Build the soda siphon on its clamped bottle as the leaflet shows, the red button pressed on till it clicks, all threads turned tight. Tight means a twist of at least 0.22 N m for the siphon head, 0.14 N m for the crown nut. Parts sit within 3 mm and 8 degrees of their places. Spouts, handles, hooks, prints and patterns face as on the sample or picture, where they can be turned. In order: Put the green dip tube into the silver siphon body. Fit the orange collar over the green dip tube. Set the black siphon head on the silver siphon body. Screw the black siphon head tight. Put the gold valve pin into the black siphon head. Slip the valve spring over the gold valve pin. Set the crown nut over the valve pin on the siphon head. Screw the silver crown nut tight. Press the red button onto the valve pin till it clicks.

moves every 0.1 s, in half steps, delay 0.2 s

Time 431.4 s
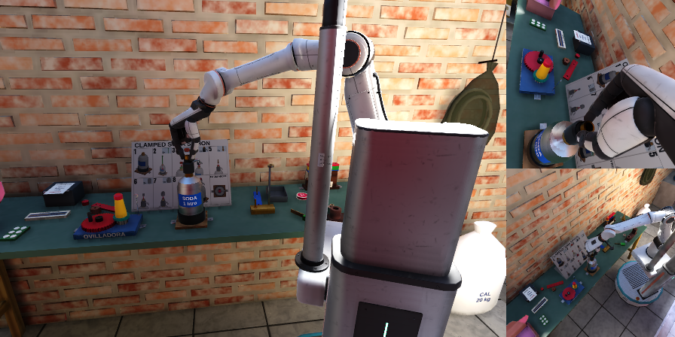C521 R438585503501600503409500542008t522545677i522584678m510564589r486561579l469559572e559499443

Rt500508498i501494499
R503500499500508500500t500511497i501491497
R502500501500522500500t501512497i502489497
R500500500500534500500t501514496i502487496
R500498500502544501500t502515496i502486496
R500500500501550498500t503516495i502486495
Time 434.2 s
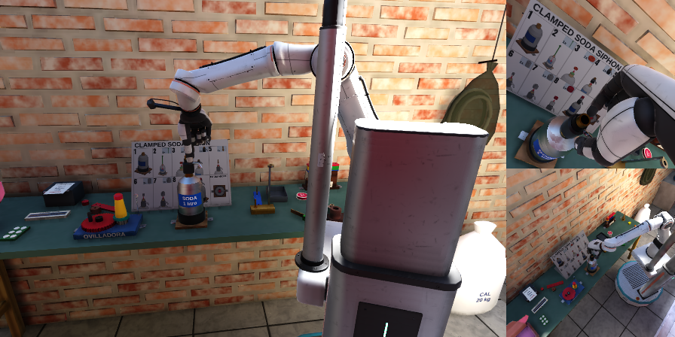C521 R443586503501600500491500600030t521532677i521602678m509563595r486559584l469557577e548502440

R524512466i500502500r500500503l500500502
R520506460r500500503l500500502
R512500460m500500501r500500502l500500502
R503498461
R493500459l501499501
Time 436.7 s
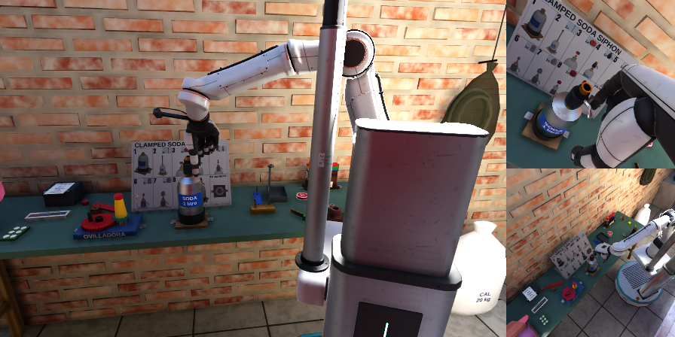C521 R449590489500600501491499600050t521518677i521618678m509562605r486557594l470555584e556499435

R439500500i501496500
R444500523
R455500544
R476498557
R499498563i500502500
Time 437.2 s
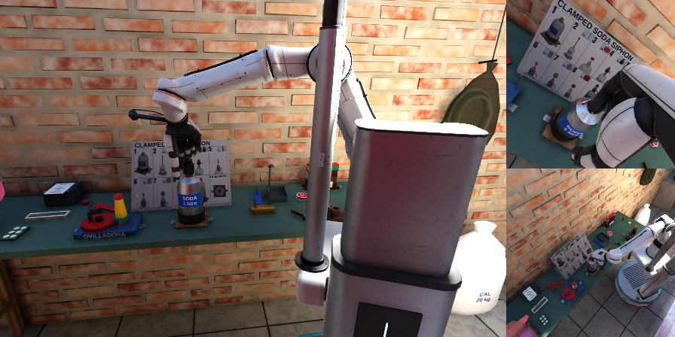C521 R433591486502600500492500600047t521518677i521612678m509562605r486557594l470555584e540506437

R520498560
R539498552i500503500
R556498534i500503500
R566498510i499504500
R563498488i499503500
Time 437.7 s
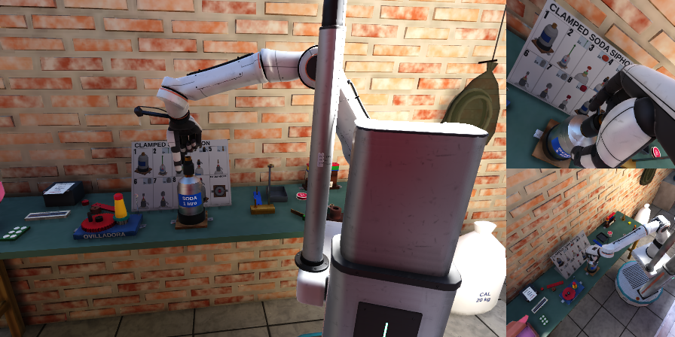C521 R435591500501600499491501600047t521518677i522612678m509562605r486557594l470555584e541506441

R554500466
R539500448
R517500438
R494500437i500498500
R472500446
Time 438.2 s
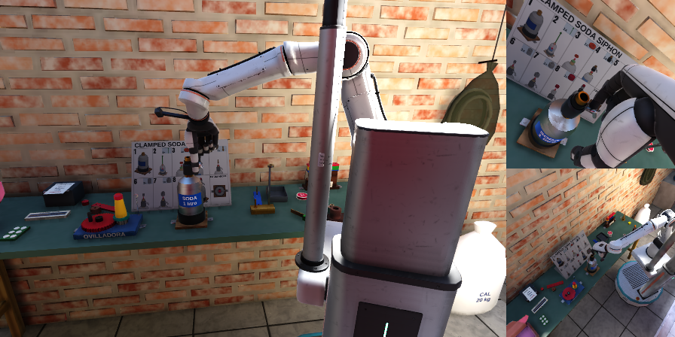C521 R449591495500600500491500600050t521518677i521617678m509562605r486557594l470555584e555499437

R455500459i500497500
R441500480i501496500
R438500502
R445500525
R459500545
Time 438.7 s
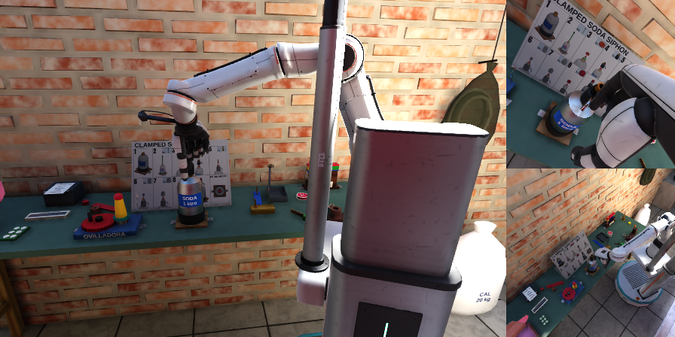C521 R441591483501600501492499600049t521518677i521616678m509562605r486557594l470555584e548502435

R478498558
R495498558i500501500
R508498545i500502500
R510498527i500503500
R507498511
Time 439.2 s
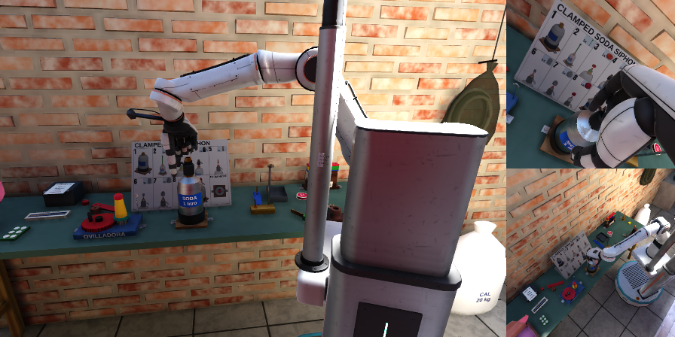C521 R431592494502600500492500600047t521518677i522612678m509562605r486557594l470555584e538507440

Ri499503500
Ri499503500
hold
hold
R510498508
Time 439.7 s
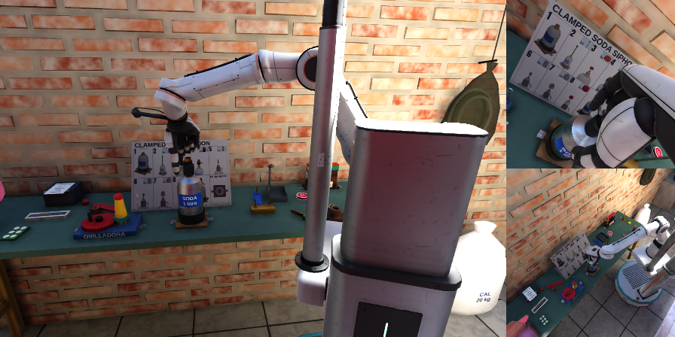C521 R432592497501600500491500600048t521518677i521614678m509562605r486557594l470555584e539507441

R519498517
R536498523
R550500521
R559500507
R555498494
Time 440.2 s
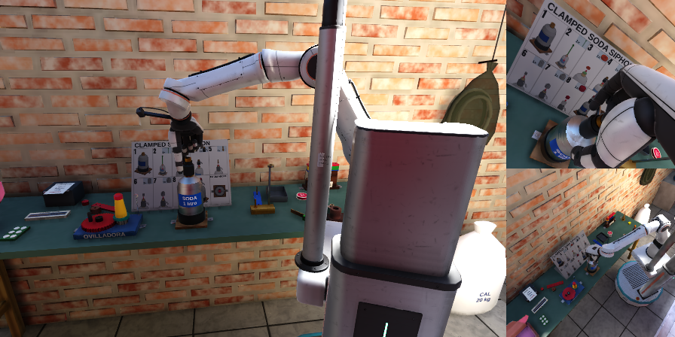C521 R436592500501600500491500600049t521518677i521615678m509562605r486557594l470555584e542505441

R541498485
R529498483
R519500481
R515500480i500498501
R513500481
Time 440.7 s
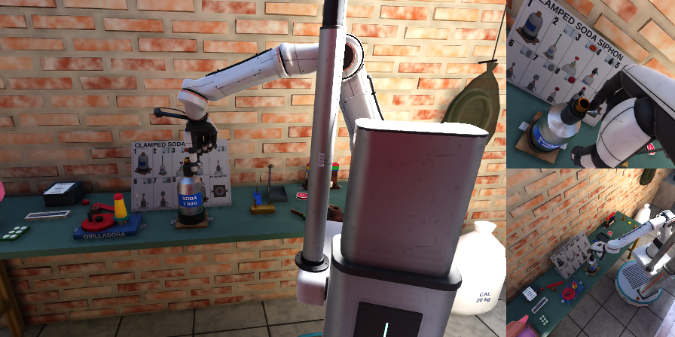C521 R448592498500600500491500600050t521518677i521618678m509562605r486557594l470555584e553500438

R512498483i499494500
Ri499491500
Ri499489500
R506502496i499486499
Ri499485499
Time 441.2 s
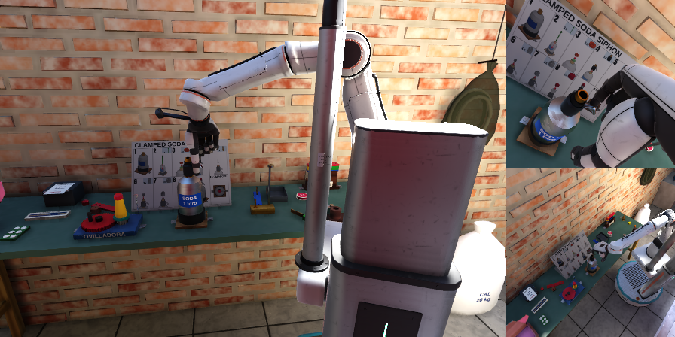C521 R450591495500600501491499600053t521518677i522623679m509562605r486557594l470555584e555499437

Ri499484499
R506500494i499484499
R508500490i499483499
Ri499482499
R505500491i499481499
